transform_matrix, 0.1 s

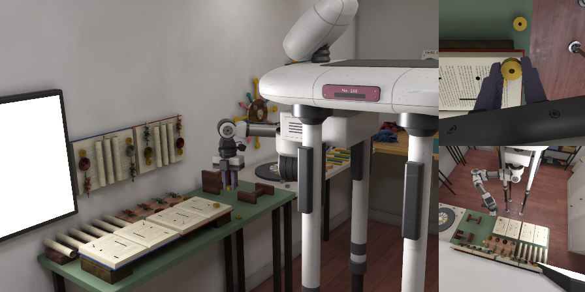R 611 -116 140, 0 -1 -100, -97 -23 0, 23. Base. Camera -456 1153 723, 64 -73 -25, -76 -65 -5
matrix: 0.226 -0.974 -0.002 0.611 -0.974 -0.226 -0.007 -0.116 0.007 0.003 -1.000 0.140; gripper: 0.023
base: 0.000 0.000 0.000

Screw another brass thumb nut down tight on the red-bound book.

matrix: 0.649 -0.761 0.003 0.615 -0.761 -0.649 -0.007 -0.067 0.007 0.003 -1.000 0.140; gripper: 0.000
